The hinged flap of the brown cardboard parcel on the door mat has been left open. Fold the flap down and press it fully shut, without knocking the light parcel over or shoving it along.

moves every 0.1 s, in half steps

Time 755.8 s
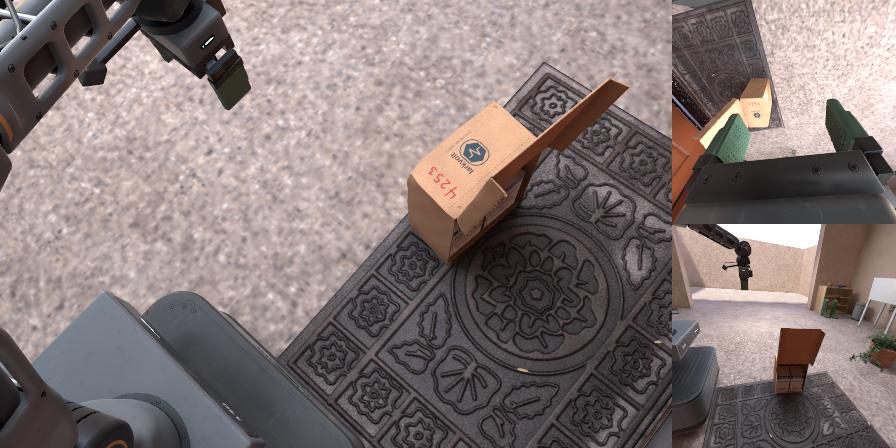C569 R446647352501600500425501566094e421581272

R500500500500500500460
R515510494507502495460
R541526486517506490460
R564542477526508484460
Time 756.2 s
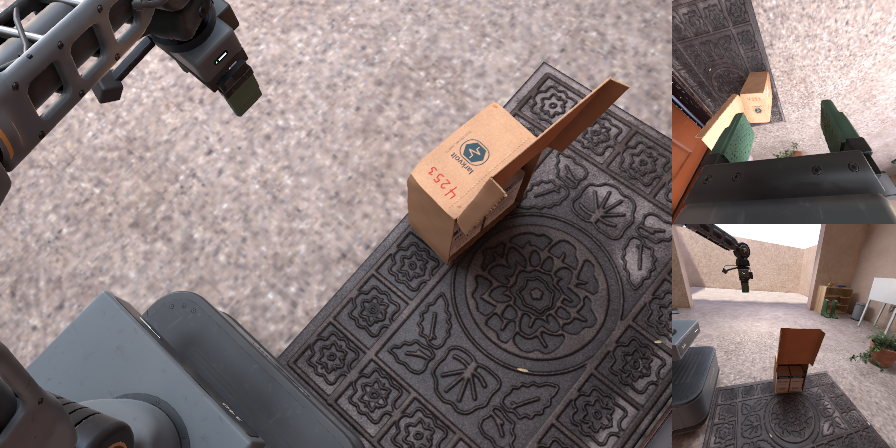C569 R452650350505600508426499568078e421580270

R578550472528510480467
R583554468529510479500
R588556465531510478500
R588556462530510476500
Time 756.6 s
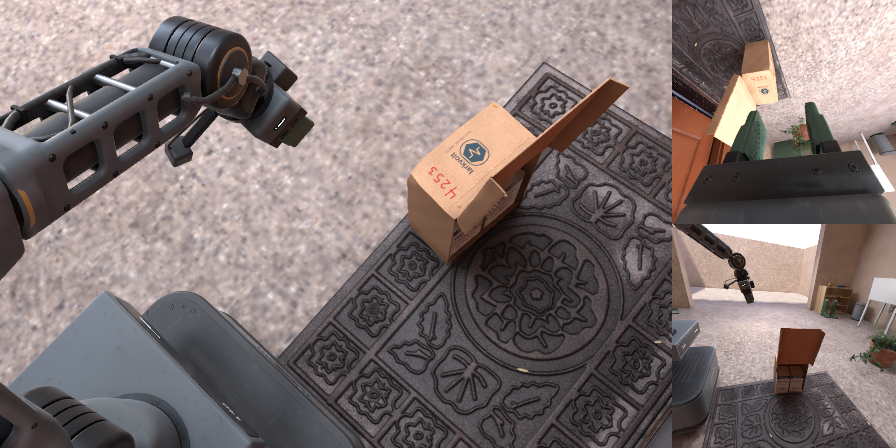C569 R469662343521594528431494572050e422578263

R590556461527510476500
R590556461527510476500
R593558461527510476500
R591558463527510476500
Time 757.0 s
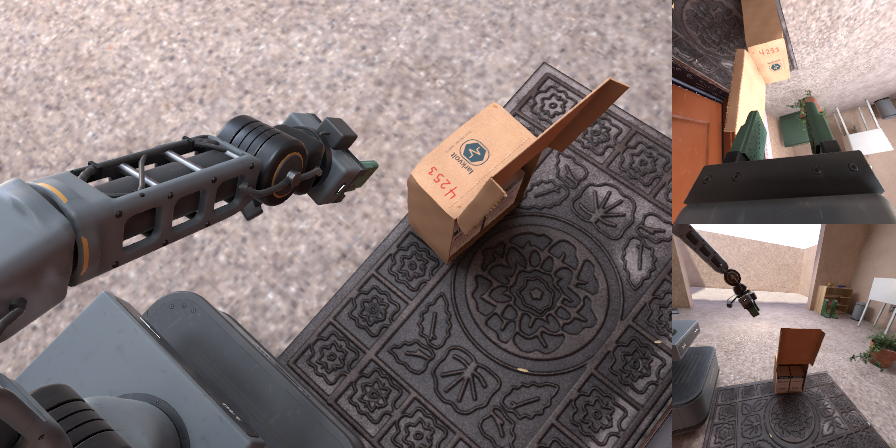C569 R488674335539582543435491575050e426579262

R593556461525510477500
R593554461527508476500
R596554462527508476500
R592550467529506475500
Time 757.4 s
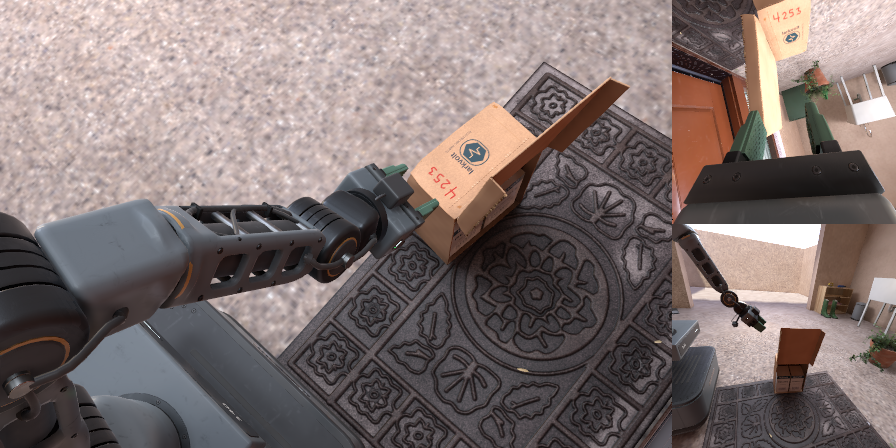C569 R507685327553564555437487577050e439583268

R585546472529506475500
R574540477528504478500
R562532483525502480500
R539518489517502486500
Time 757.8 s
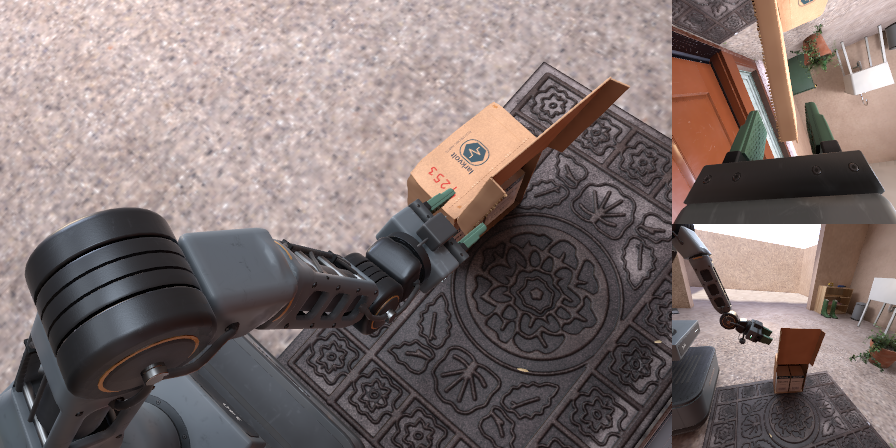C569 R521693323563544564436482575050e456594272

R517508496507502493500
hold
hold
R502502503
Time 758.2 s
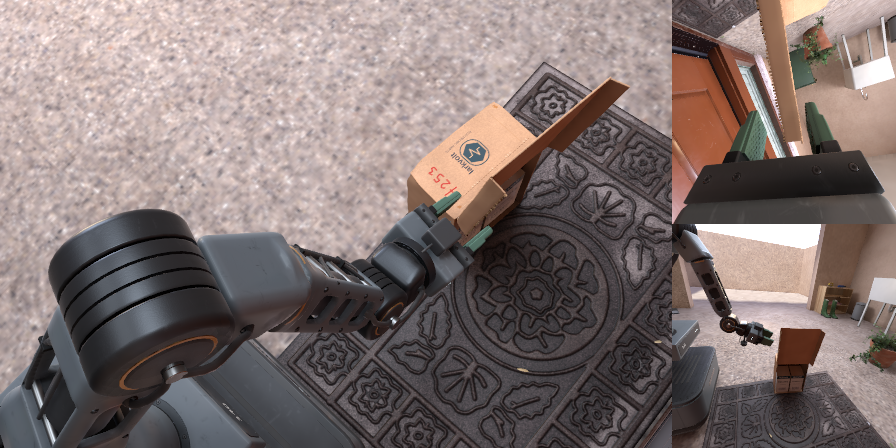C569 R522693323564542564436482575050e458596273

R518506522
R537514542500498500482
R550518550502500499500
R555520540507502500500
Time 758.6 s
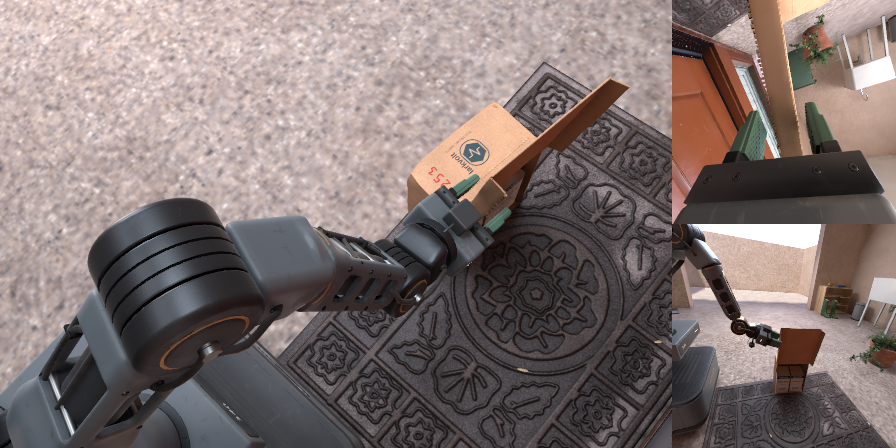C569 R530696331564541565436482575049e462601276

R550520511520502503500
R543520482531504505500
R537520466536506506500
R533524464537508508500
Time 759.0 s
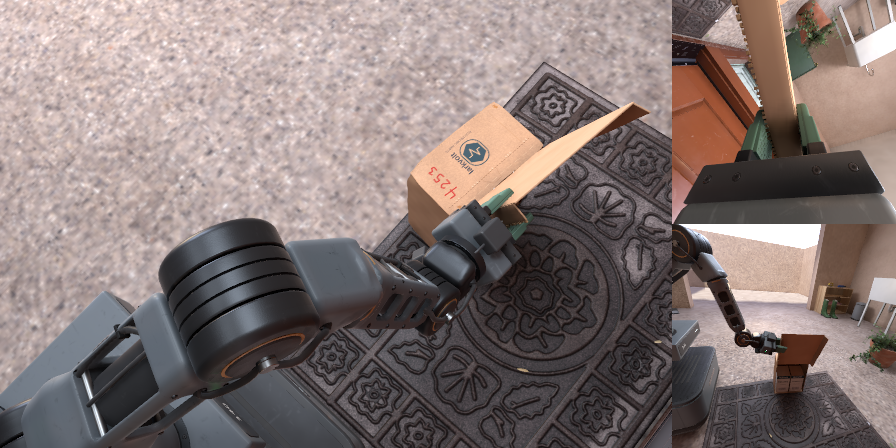C569 R539701327565529570440464571032e471610276

R529528465537508508500
R529530465537508508500
R529532468536510509500
R527534469534512510500
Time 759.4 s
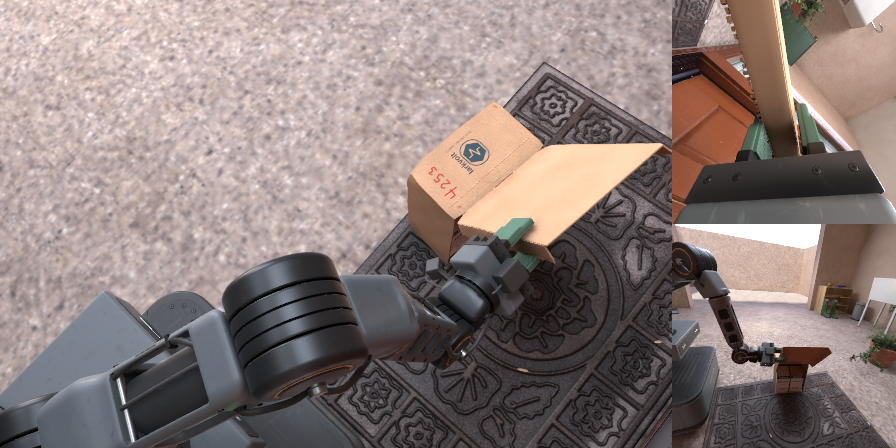C569 R545707320569514571447442562032e479621273

R524536471534512510500
R523538474534512510500
R522542475534514510500
R520544476534514513500
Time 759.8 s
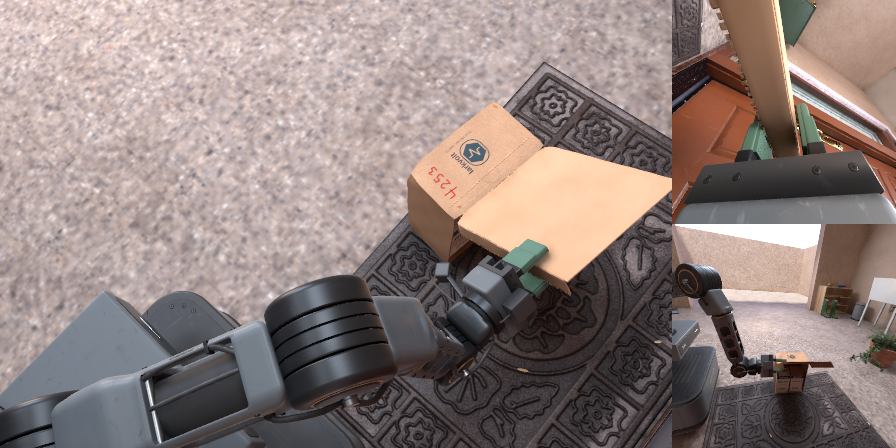C569 R550716315574502567458424549032e484633272

R518546477532514514500
R518546480532514514500
R515550482532516517500
R512550486532516517500
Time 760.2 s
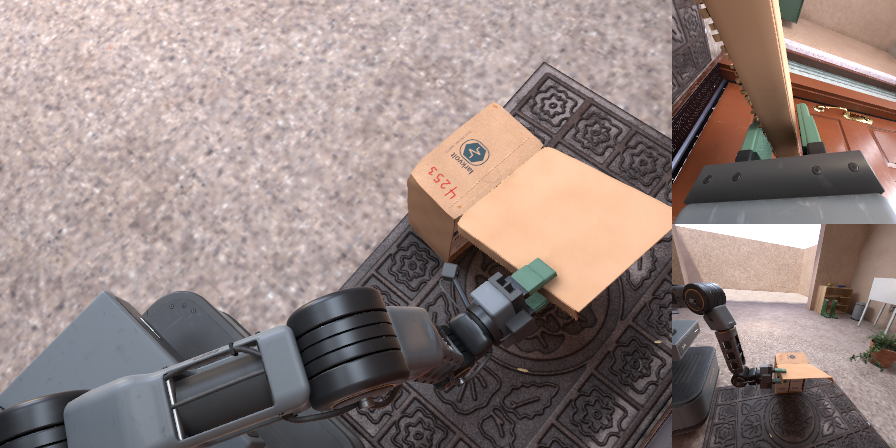C569 R553726310581496558472410533032e487646273

R509552489530514518500
R507554490528514519500
R506554491528514519500
R504554495529514521500
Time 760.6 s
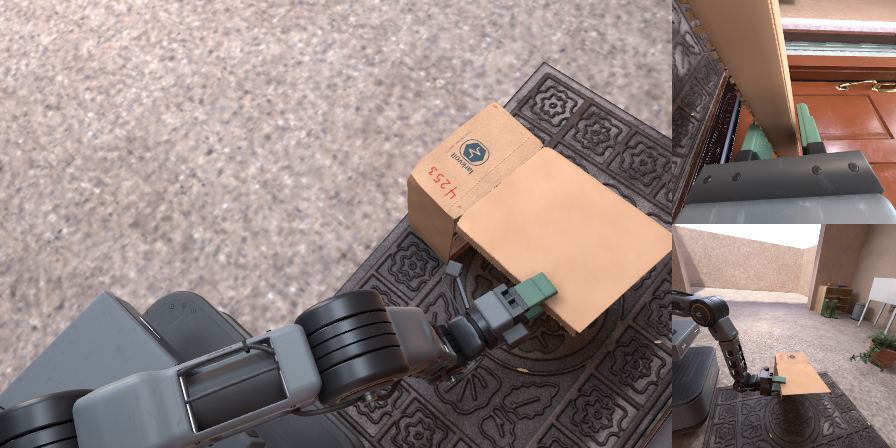C569 R555737308587496549487402515032e487657275

R502556499528514522500
R498556501526512523500
R497556502527512525500
R495556506527512525500
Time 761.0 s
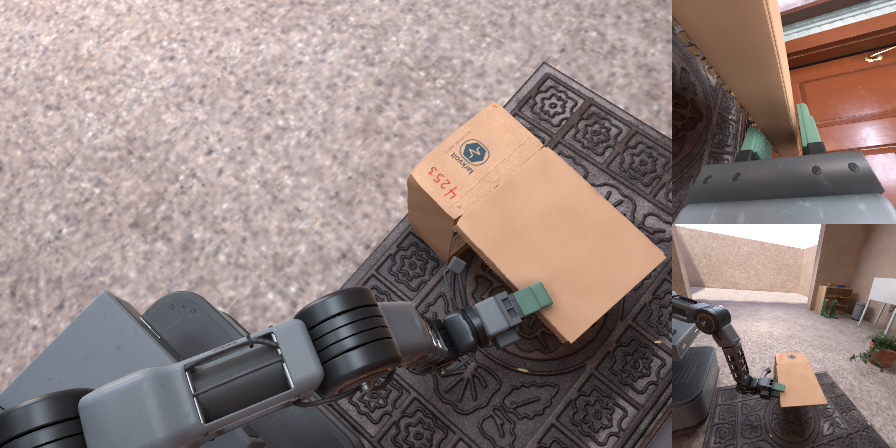C569 R555749309592502540505400494032e484667278

R491556509527510525500
R488556511527508525500
R486554515526506526500
R485554518527506528500
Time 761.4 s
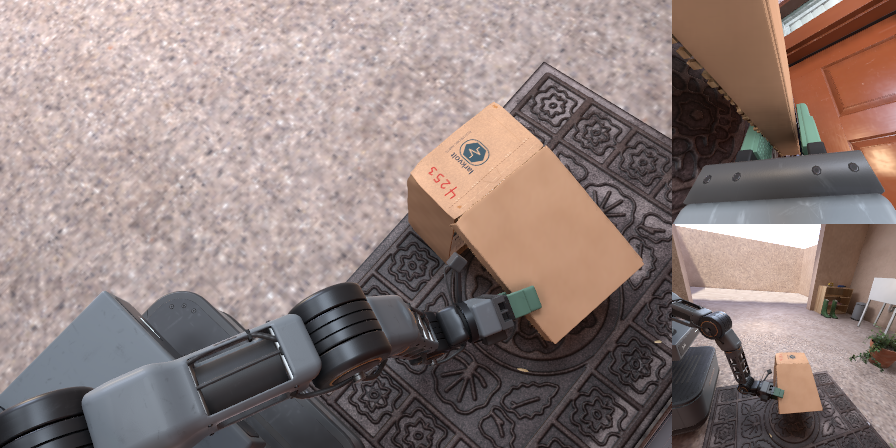C569 R552761312592511536522406474032e481674281

R482550520527506528500
R479550522527504528500
R478548525527504525500
R476546529527502525500
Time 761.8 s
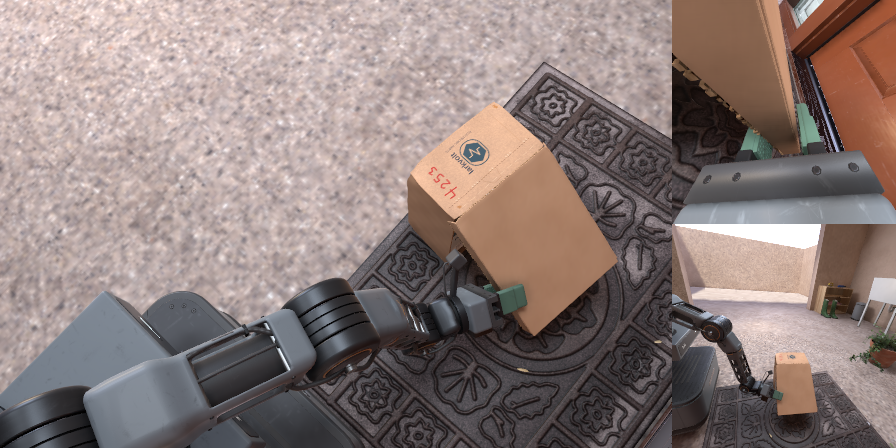C569 R548771317591522537538419455032e478680284

R472544530528502526500
R471540532528500526500
R470538534528500526500
R468534538527500525500
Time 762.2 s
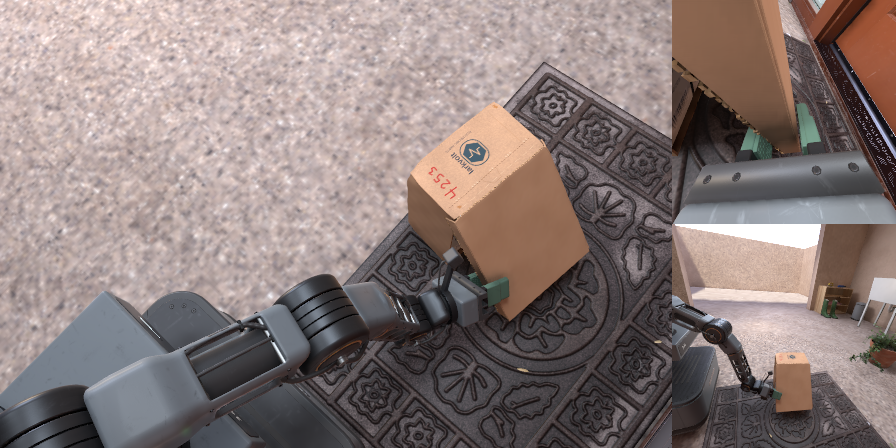C569 R542780324586530542551439440032e474685286

R466530539529500524500
R462526537529498524500
R453520521525498522500
R450510501519498516500
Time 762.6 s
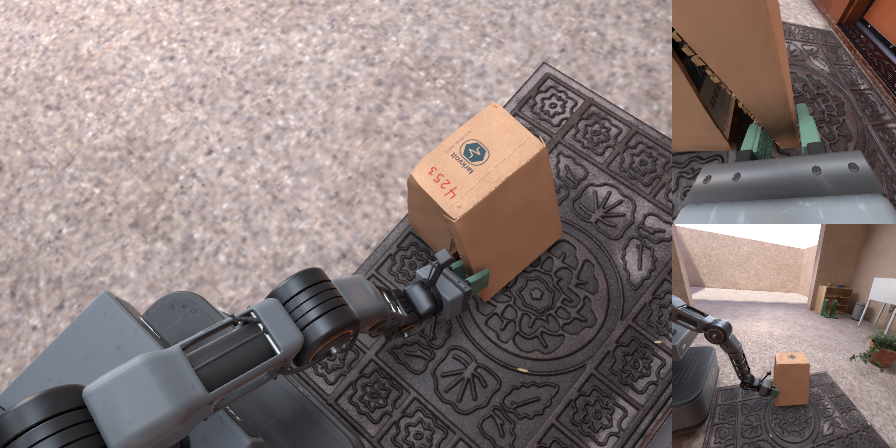C569 R533785329580535549560460430032e471688289

R459498477510498510500
R477488460505498507500
R504482453501496504500
R526478457
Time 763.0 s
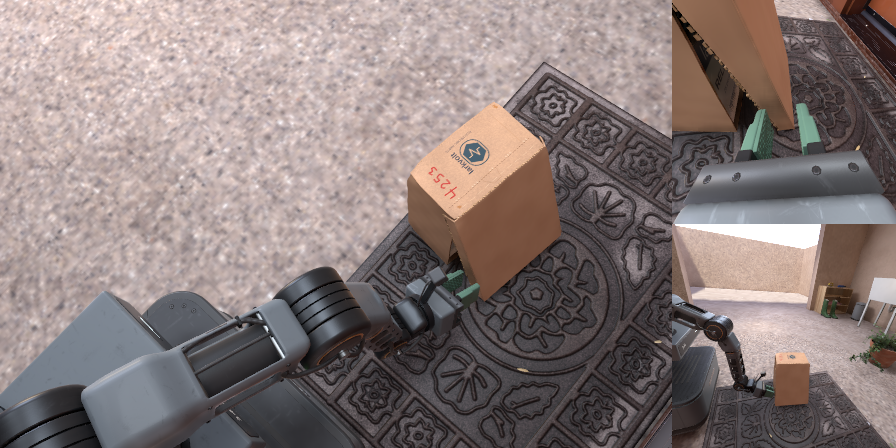C569 R530782322577537551563466430032e475682287

R542476473500496503500
R543480492499496506500
R541486520500494507500
R533494543499492508500
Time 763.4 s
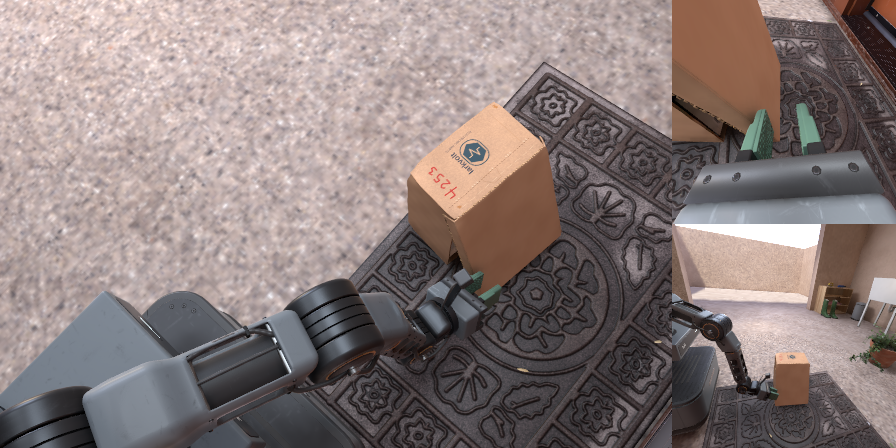C569 R539779322574540554567468433032e479678283

R514504558500490510500
R492512562500490510500
R478516552500494507500
R474512540500496507500
